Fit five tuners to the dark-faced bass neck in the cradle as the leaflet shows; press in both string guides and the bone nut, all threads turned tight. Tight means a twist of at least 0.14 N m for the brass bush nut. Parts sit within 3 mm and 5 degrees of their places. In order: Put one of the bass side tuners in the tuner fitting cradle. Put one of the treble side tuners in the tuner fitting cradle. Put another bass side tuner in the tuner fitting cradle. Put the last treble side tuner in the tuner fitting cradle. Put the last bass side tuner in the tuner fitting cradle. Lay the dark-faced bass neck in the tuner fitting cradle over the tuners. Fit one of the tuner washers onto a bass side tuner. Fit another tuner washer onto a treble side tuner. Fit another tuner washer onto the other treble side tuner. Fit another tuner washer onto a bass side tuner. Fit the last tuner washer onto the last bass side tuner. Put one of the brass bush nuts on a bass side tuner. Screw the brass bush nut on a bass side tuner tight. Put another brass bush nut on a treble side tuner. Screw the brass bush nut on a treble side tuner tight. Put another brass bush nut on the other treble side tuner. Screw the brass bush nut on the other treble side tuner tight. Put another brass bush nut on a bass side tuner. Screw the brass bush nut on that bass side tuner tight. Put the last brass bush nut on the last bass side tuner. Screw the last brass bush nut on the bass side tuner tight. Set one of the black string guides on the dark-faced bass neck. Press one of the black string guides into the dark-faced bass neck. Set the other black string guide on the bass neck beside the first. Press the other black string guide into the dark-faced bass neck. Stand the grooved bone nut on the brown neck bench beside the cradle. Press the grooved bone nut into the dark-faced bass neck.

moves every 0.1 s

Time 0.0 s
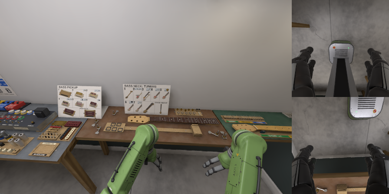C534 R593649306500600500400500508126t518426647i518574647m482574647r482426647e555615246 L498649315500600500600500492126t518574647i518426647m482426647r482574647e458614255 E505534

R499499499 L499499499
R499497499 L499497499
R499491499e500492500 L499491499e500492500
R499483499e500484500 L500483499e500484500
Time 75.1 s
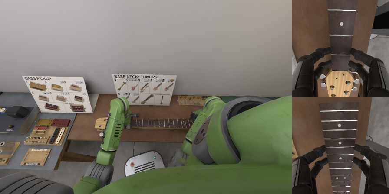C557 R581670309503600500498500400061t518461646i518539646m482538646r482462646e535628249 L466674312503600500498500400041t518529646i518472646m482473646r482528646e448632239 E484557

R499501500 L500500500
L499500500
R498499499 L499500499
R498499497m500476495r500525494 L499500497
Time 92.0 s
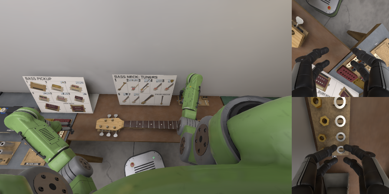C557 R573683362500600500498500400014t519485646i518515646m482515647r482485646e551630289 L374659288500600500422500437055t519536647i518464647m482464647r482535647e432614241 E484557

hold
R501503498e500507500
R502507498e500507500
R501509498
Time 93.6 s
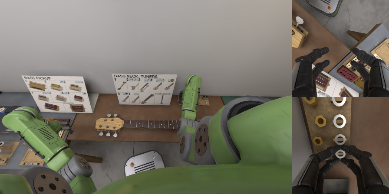C557 R574686362500600500498500400000t519493647i518508647m482507647r482491646e551631288 L374658288500600500422500437055t519536647i518464647m482464647r482535647e432613241 E484557

Rt500504500i500495500r500504500
Rr500504500
Rt500503499i500496498m500497498r500503499
Ri500495498m500496498
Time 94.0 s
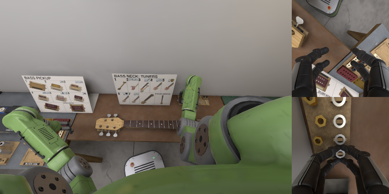C557 R574686362500600500498500400000t519494647i518507647m482506647r482492647e551631288 L374658288500600500422500437055t519536647i518464647m482464647r482535647e432613241 E484557

hold
R500498499t500503499r500503499
R500489499
R499479498
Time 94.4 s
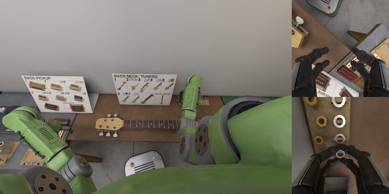C557 R573683362500600500498500400000t519494647i518507647m482506647r482492647e551630288 L374658288500600500422500437055t519536647i518464647m482464647r482535647e432613241 E484557

R496474494
R490476489
R479483479
R468489471
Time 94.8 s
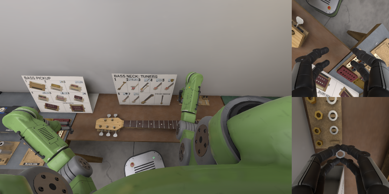C557 R567675356500600501498501400000t519494647i518507647m482506647r482492647e548630284 L374658288500600500422500437055t519536647i518464647m482464647r482535647e432613241 E484557

R456493469
R446494471
R441495473
R440496475 L500500499
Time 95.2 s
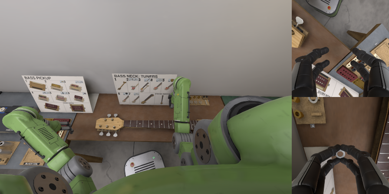C557 R545672344501600501498501400000t519494647i518507647m482506647r482492647e542632271 L374658289500600500422500437055t519536647i518464647m482464647r482535647e432613241 E484557

R439496477
R439495478
R439495479
R439495479
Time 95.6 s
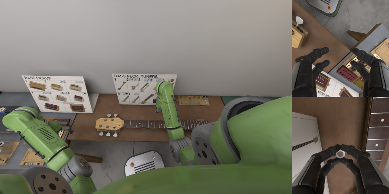C557 R522670336501600501498501400000t519494647i518507647m482506647r482492647e539632265 L374658288500600500422500437055t519536647i518464647m482464647r482535647e432613241 E484557

R439495479
R438495479
R438495479
R439494479
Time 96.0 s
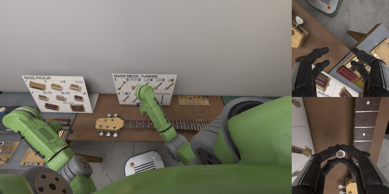C557 R493668327501600501498501400000t519494647i518507647m482506647r482492647e535632267 L374658288500600500422500437055t519536647i518464647m482464647r482535647e432613241 E484557

R439494479
R439495478
R439494478
R438494479
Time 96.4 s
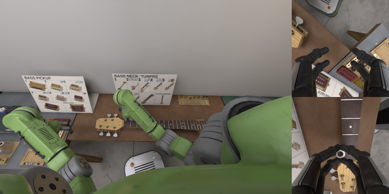C557 R470666319501600501498501400000t519494647i518507647m482506647r482492647e524631272 L374658288500600500422500437055t519536647i518464647m482464647r482535647e432613241 E484557

R438494479
R439494479
R441493479
R446494480
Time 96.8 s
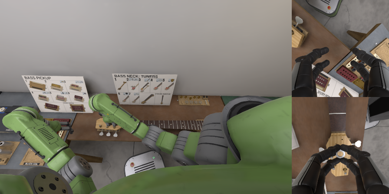C557 R442664310501600500498500400000t519494647i518507647m482506647r482492647e508627275 L374658288500600500422500437055t519536647i518464647m482464647r482535647e433613241 E484557

R456501484
R468508488
R482515493
R493518496
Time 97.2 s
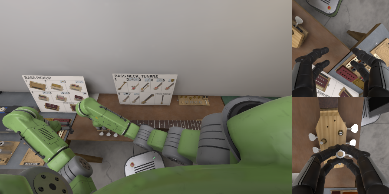C557 R430669306501600500498500400000t519494647i518507647m482506647r482492647e498625276 L374658288500600500422500437055t519536647i518464647m482464647r482535647e433613241 E484557

R499512498
hold
R501500499
hold
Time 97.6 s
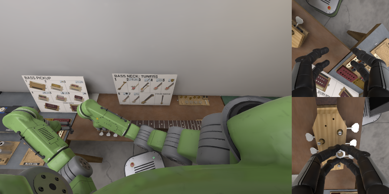C557 R429671305500600500498500400000t519494647i518507647m482506647r482492647e498626276 L374658288500600500422500437055t519536647i518464647m482464647r482535647e433613241 E484557

R501500500
R502502501
R502506502
R502508501
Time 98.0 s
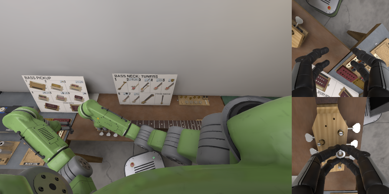C557 R430673306500600500498500400000t519494647i518507647m482506647r482492647e499626276 L374658288500600500422500437055t519536647i518464647m482464647r482535647e433613241 E484557

R502509500
R502508499
R502507499
R501505499
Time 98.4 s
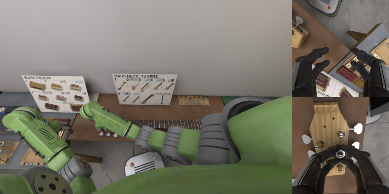C557 R430676306500600500498500400000t519494647i518507647m482506647r482492647e499627275 L374658288500600500422500437055t519536647i518464647m482464647r482535647e433613241 E484557

R501503500
R501501500t500500499i500499499m500499499r500500499
Rt500495499i500504499m500505500r500496500
Rt500491500i500508500m500509500r500493500
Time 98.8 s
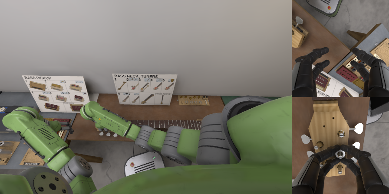C557 R430677306500600500498500400000t519492646i518508646m482507646r482491646e499627276 L374658288500600500422500437055t519536647i518464647m482464647r482535647e433613241 E484557

Rt500492500i500508500
Rt500494500m500508500r500494500
Rt500496500i500504500m500506500r500496500
Rt500497500r500496500
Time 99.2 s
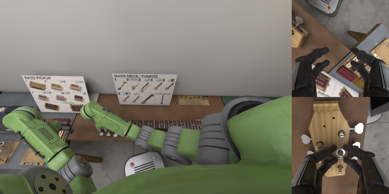C557 R430677306500600500498500400014t519485646i518514646m482516646r482485646e499627276 L374658288500600500422500437055t519536647i518464647m482464647r482535647e433613241 E484557

Ri500503501m500503501r500497501
Ri500501500m500501500r500499500
Rt500502500i500498500m500499500r500502500
Rm500498500
hold
R501498499r500502500
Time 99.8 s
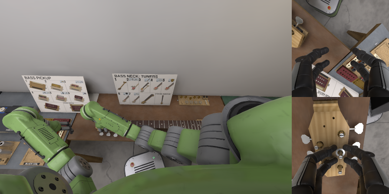C557 R430677306500600500498500400012t519485646i518513646m482515646r482485646e500627276 L374658288500600500422500437055t519536647i518464647m482464647r482535647e433613241 E484557

R501487499t500501500i500499500m500498500
R502475500t500499500i500502500m500500501r500499500
R508469501t500499500
R511475502
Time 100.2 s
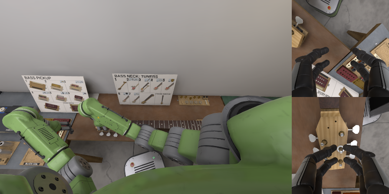C557 R431669307500600500498500400013t519485646i518514646m482515647r482485646e500626276 L374658288500600500422500437055t519536647i518464647m482464647r482535647e433613241 E484557

R507487501
hold
hold
R513499503500500500500
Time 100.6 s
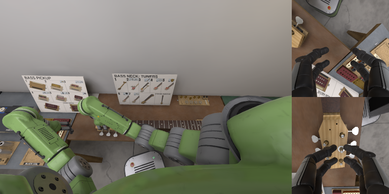C557 R433665307500600500498500400014t519485646i518515646m482515647r482485646e500625276 L374658288500600500422500437055t519536647i518464647m482464647r482535647e433613241 E484557

R527498507
R541497512
R551497514
R558497516
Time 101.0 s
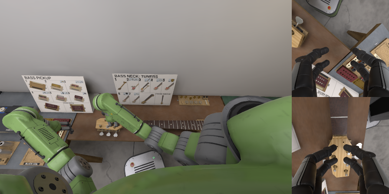C557 R451664312499600500498500400014t519485646i518515646m482515647r482485646e511629275 L374658288501600500422500437055t519536647i518464647m482464647r482535647e433613241 E484557

R560497517
R561497518
R561498518
R561498518
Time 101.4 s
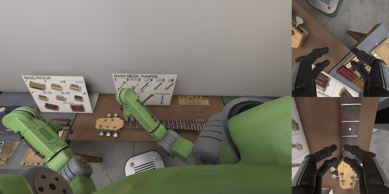C557 R476663320499600500498500400014t519485646i518515646m482515647r482485646e526630271 L374658288501600500422500437055t519536647i518464647m482464647r482535647e432613241 E484557

R562497518
R562497518
R562497518
R562497518
